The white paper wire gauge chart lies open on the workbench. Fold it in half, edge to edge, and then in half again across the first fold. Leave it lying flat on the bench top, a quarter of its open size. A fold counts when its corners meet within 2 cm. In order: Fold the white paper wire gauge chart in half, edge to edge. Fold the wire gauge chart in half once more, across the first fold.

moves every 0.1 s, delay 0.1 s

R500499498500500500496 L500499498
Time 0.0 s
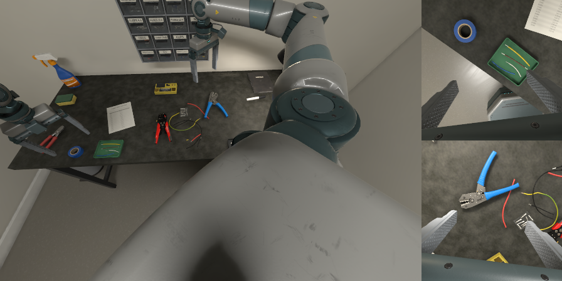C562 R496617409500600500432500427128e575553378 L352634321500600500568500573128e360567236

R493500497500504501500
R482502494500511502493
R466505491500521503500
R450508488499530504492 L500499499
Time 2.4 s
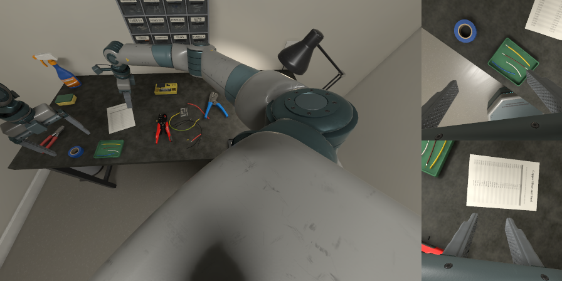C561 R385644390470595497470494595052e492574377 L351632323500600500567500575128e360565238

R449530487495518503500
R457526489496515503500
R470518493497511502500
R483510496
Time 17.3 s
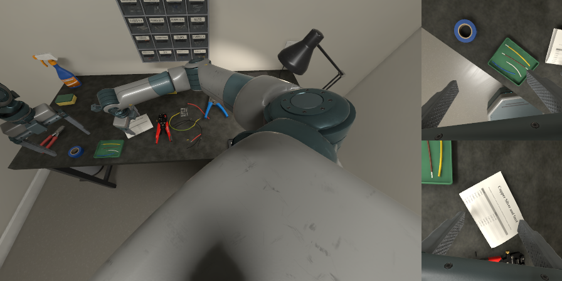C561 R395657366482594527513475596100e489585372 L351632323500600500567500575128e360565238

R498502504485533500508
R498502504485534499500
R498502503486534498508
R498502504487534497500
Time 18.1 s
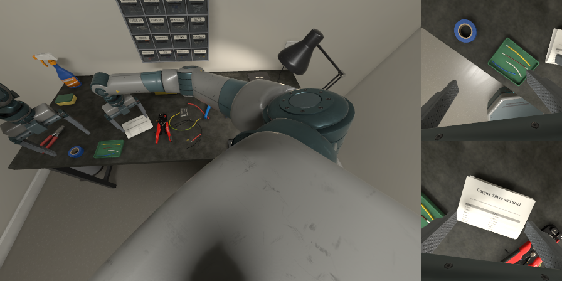C561 R394659368497600504575499566128e481588366 L351632323500600500567500575128e360565238

hold
R500499499499503500500
hold
hold
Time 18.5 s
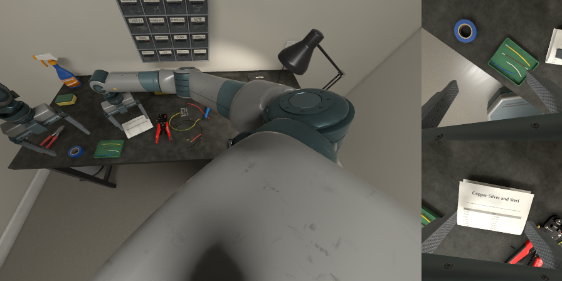C561 R393659369500600500583500556128e479588364 L351632323500600500567500575128e360565238

R501499500500500500500
hold
hold
R504502495500500500494
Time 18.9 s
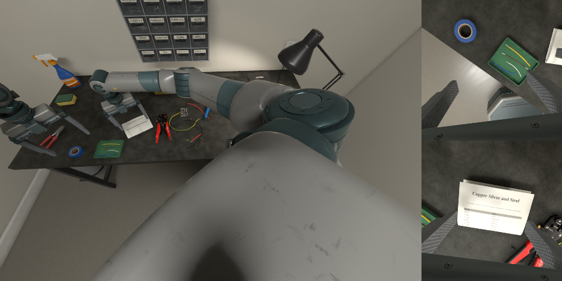C561 R393659369500600500583500556128e479588364 L351632323500600500567500575128e360565238

R507506491500501500484
R511512485
R513516481500502500496
R513518482
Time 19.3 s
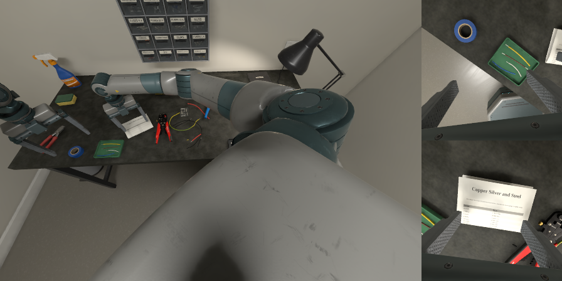C561 R395661366500600500584500555108e480589364 L351632323500600500567500575128e360565238

R511520485
R508520490500501500500
R504519495
R502517497
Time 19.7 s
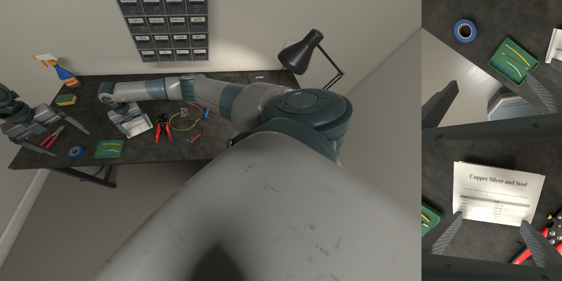C561 R398668362500600500584500554108e483594364 L351632323500600500567500575128e360565238

R501514498
hold
R501502500
R501497500
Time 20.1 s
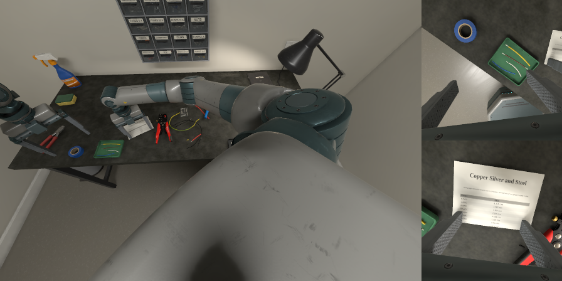C561 R398671362500600500585500553108e483596363 L351632323500600500567500575128e360565238

R501491500500500500503
R500482502
R497473506500500500510
R492473514
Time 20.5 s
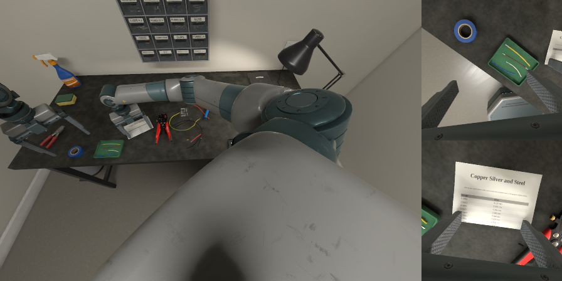C561 R398669362500600500584500553122e483595363 L351632323500600500567500575128e360565238

R487477521500500500507
R486483523
R487488521
R491492514
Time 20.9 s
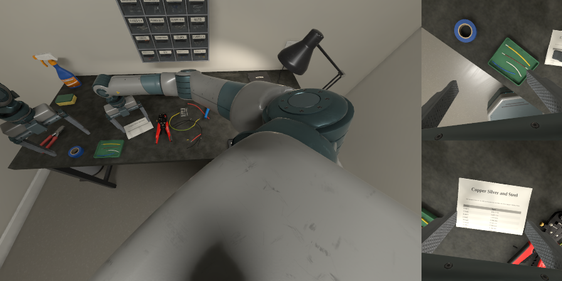C561 R394662368500600500585500553128e480590364 L351632323500600500567500575128e360565238

hold
hold
hold
hold
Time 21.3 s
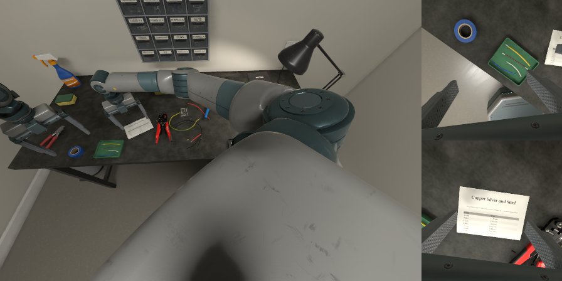C561 R392661371500600500585500553128e477588363 L351632323500600500567500575128e360565238

hold
hold
hold
R501499500
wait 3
R501505499
R501512498
R501520497
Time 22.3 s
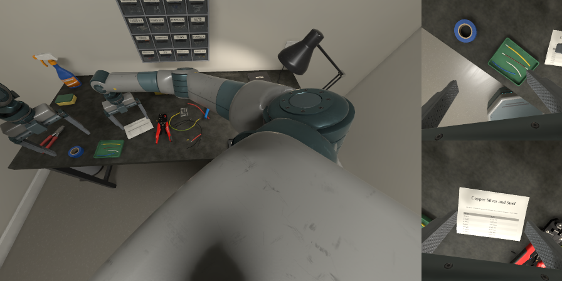C561 R392661371500600500585500553128e477588363 L351632323500600500567500575128e360565238

R501523497
R501523497500499500500
R501519498
R501514499
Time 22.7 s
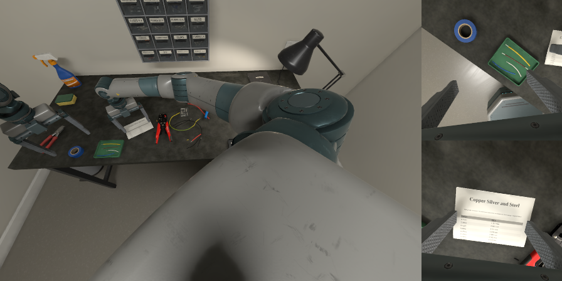C561 R392669370500600500584500554128e477590361 L351632323500600500567500575128e360565238

R502510500
R502506500
hold
hold
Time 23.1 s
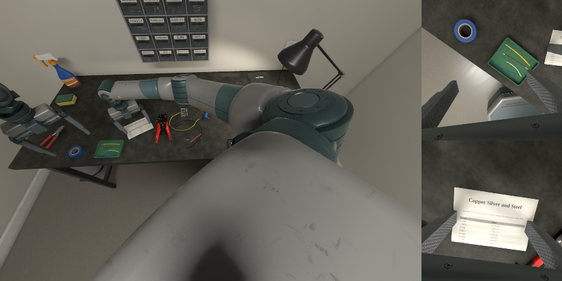C561 R392671371500600500584500554128e476592360 L351632323500600500567500575128e360565238

hold
R502503500500500500490
hold
hold
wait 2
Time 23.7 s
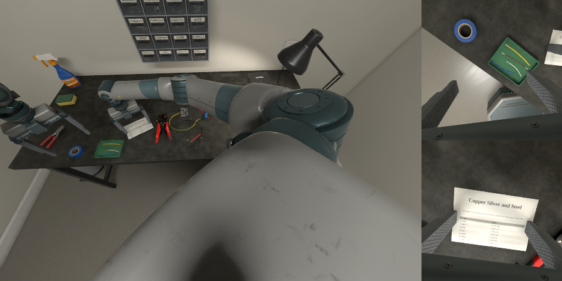C561 R393673368500600500584500554128e477593357 L352634321500600500567500574128e361567236

hold
R502503499500500500490
R502503499500500500490
R502504499500500500497
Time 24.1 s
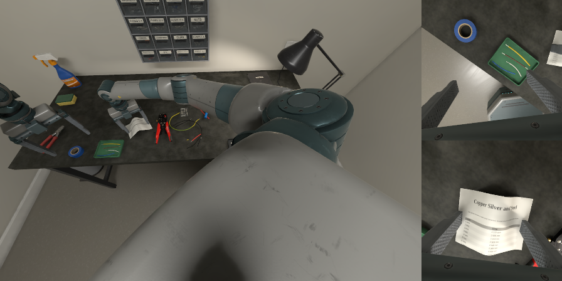C561 R392671371500600500584500554109e476592360 L351632323500600500567500575128e360565239

hold
R502504499500501500497
hold
R502504499500500500490
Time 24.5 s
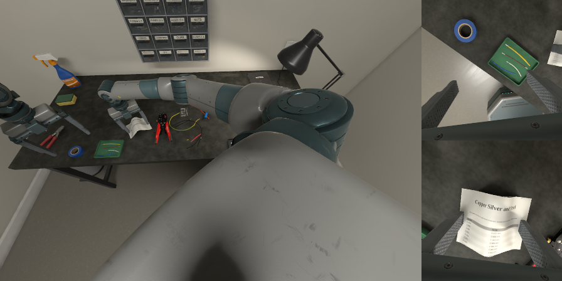C561 R393673368500600500584500554103e477593357 L352634321500600500567500574128e361567236

R502504499500500500490
R502504499500500500497
hold
hold
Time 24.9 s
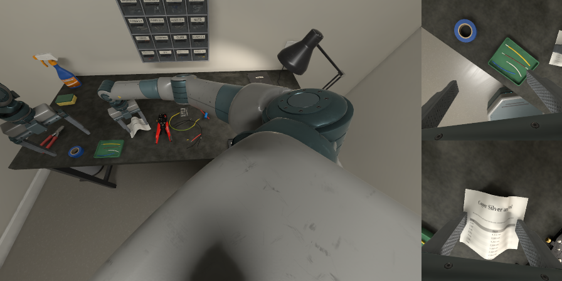C561 R393673368500600500584500554091e477593357 L352634321500600500567500574128e361567236

hold
hold
R502503499500500500490
R502503499500500500490
R502503499500500500494
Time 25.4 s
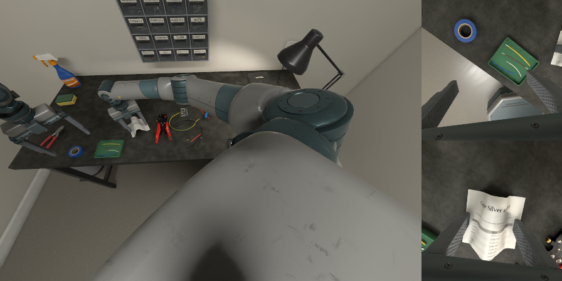C561 R393673368500600500584500554081e477593357 L352634321500600500567500574128e361567236

hold
hold
hold
R502502499500500500493
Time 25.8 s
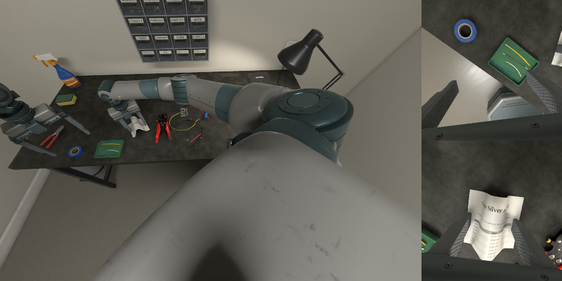C561 R392671371500600500584500554076e476592360 L351632323500600500567500575128e360565239

R502499499
R502496499500500500490
R502493499
R502492499500500500490
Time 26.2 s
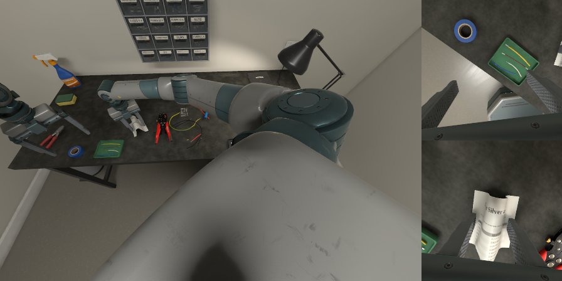C561 R392671371500600500584500554059e476592360 L351632323500600500567500575128e360565238

R501491499500500500490
R501492499500500500490
R501494499500500500490
R501496500500500500493
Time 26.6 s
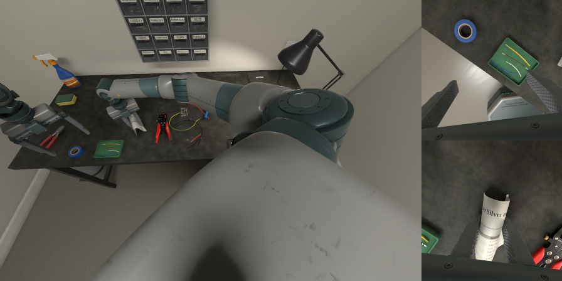C561 R392669370500600500584500554039e477591361 L351632323500600500567500575128e360565238

R501497500
R501498500500500500490
R501498499500500500490
R501498499500500500494
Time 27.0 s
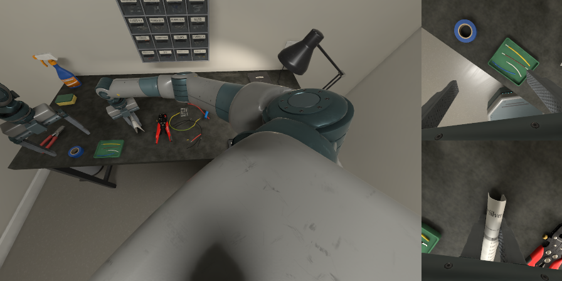C561 R392668371500600500584500554022e477591361 L351632323500600500567500575128e360565238

hold
R501498499500500500492
R501499499500500500492
R501499499500500500495
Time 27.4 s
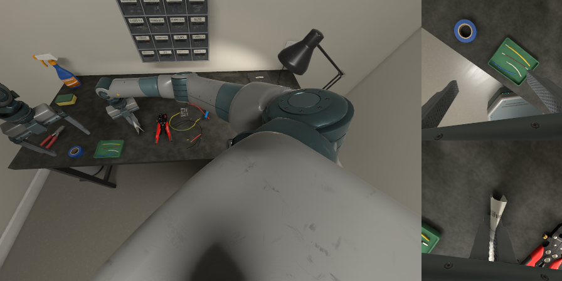C561 R392668370500600500584500554007e477590361 L351632323500600500567500575128e360565238

hold
hold
hold
R501499500500500501540
R501499500500500501540
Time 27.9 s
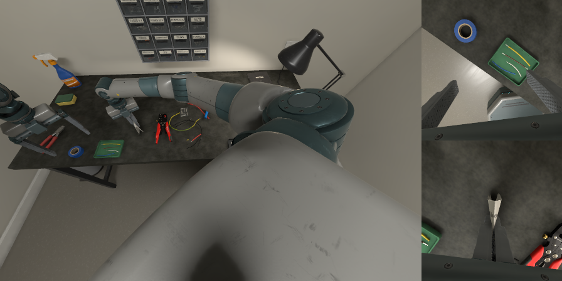C561 R392668370500600500584500554002e477590361 L351632323500600500567500575128e360565238

R502499500500500500540
R501499499500500500540
R501499499500500500537
hold
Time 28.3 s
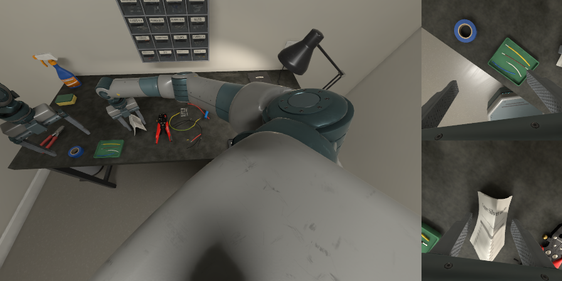C561 R392668371500600500584500554080e477591361 L351632323500600500567500575128e360565238

R501497499
R502491499
R502484499500500500475
R501478500
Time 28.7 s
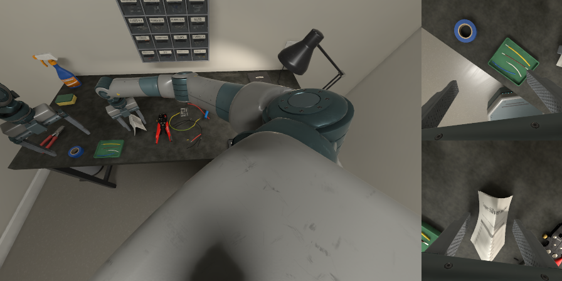C561 R392667370500600500584500554080e477590362 L351632323500600500567500575128e360565238

R501476499500500500461
R501480499
R501486499
R501491499
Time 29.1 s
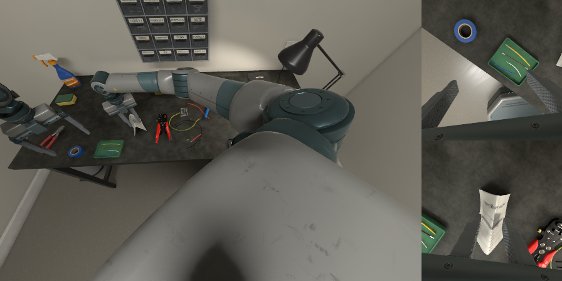C561 R392661370500600500584500554040e478588363 L351632323500600500567500575128e360565238

hold
hold
R501499500500500500460
R501499500
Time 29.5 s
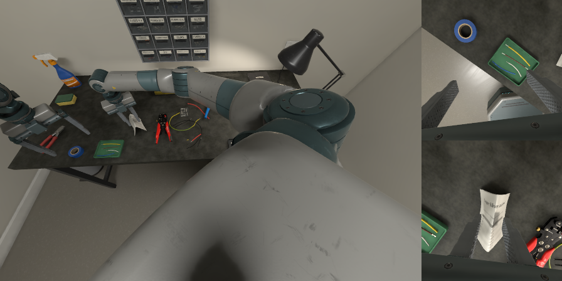C561 R392659370500600500584500554040e478587364 L351632323500600500567500575128e360565238

hold
hold
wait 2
R501493499
R501487499499500501500
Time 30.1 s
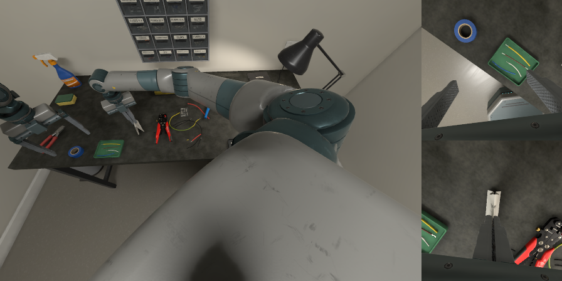C561 R392659371500600500584500554002e477587364 L351632323500600500567500575128e360565238

R501482500496500506500
R501482501492500512500
R500488501488500519500
R499495502484500524500
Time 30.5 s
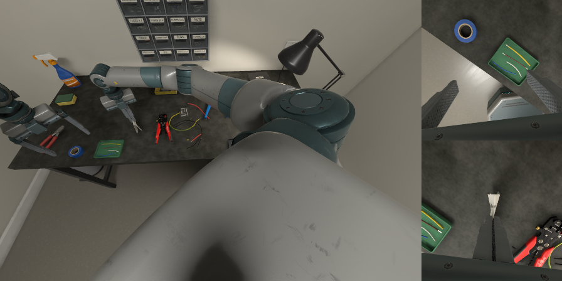C561 R392655371493600495584508554002e481586366 L351632323500600500567500575128e361565238

R499501502482500528500
R499504503481501530500
R499506503481501531500
R499507504481501530500
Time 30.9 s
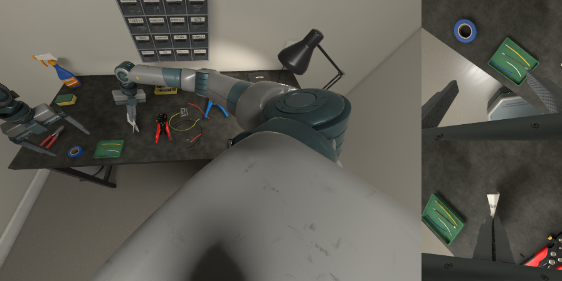C561 R391655371466591477577541549002e497594371 L351632323500600500567500575128e360565238

R500510505483500528500
R502512506485501525500
R505516506490501517500
R508517506
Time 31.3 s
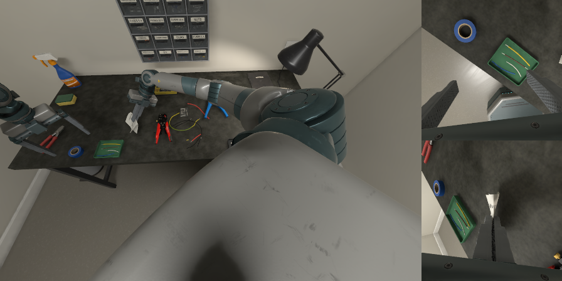C561 R391659373442572462560570539002e510605369 L351632323500600500567500575128e360565238

R508515505
R508513504500500502524
R505508502500500501500
hold
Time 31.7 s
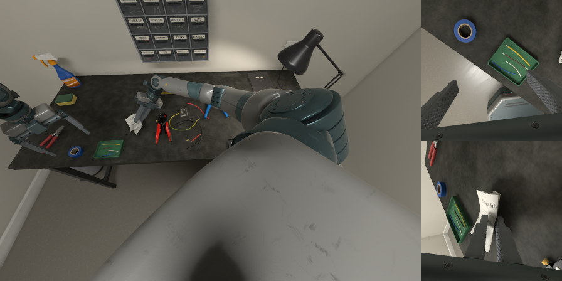C561 R393664375437567460556574536027e513610367 L351632323500600500567500575128e360565238

hold
R502500499
R506499502
R511499505
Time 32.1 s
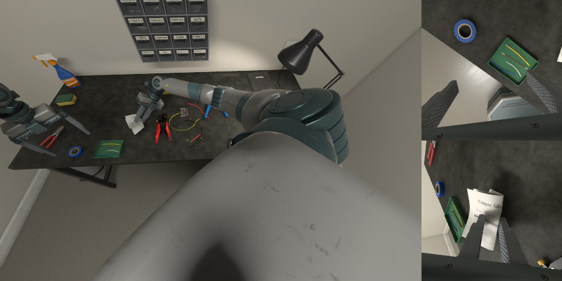C561 R394665375437567460556575536026e514610367 L351632323500600500567500575128e360565238

R519498511
R524496514501499500505
R522486512504497500500
R515475508508493499509e508489509
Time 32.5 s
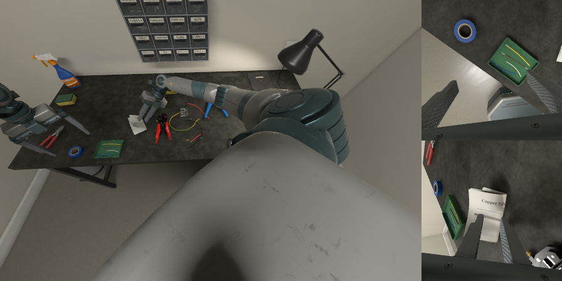C561 R399664379437567460556574537031e518610368 L351632323500600500567500575128e360565238

R507469503515488499500e498483512
R501469499520483498510
R498477497523479497500
R496483496525477497510
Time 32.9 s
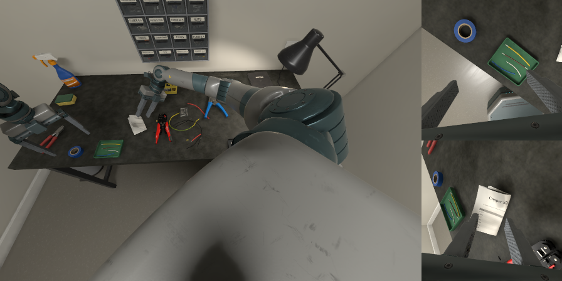C561 R401656380443574463551567555050e520605372 L351632323500600500567500575128e360565238

R495490496525475496500
R495494496525474495510
R495497496524472494500
R496498496523472494510
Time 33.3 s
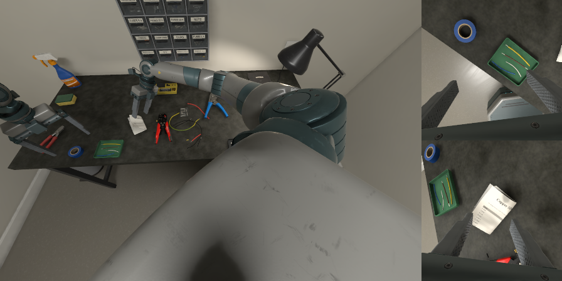C561 R400653379455585471535546582070e513599375 L351632323500600500567500575128e360565238

R495499495521471493500
R496499496520470493510
R495499496519470492500
R495500496518469491510
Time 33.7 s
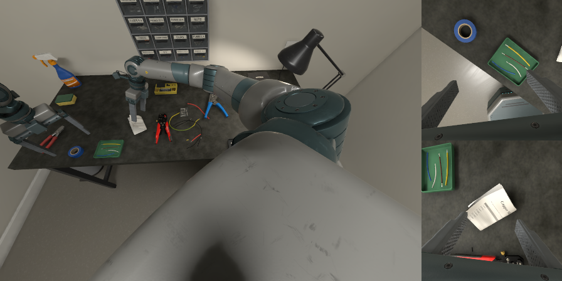C561 R398653378469593480508524597090e504593375 L351632323500600500567500575128e360565238

R495500496517469490500
R496500496516469489510
R496499495514468488500
R496499496513469488505
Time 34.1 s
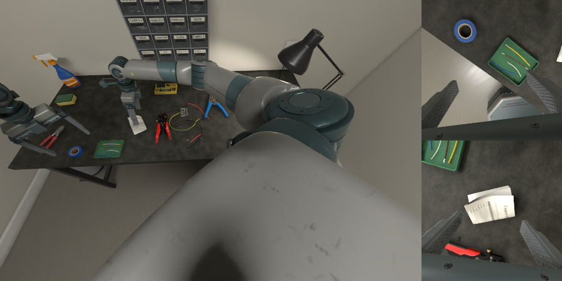C561 R397654377485598490477507597110e494587373 L351632323500600500567500575128e360565238

R496499496511472489500
R497499497508477491500
R499499498505485494500
R500499499
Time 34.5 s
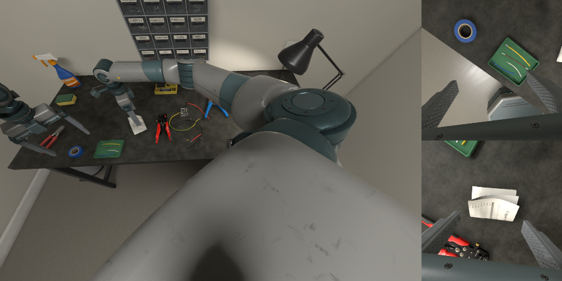C561 R395654376498600498450500586115e483582370 L351632323500600500567500575128e360565238

hold
hold
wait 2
R503504500500500500488
R505510502500500500467
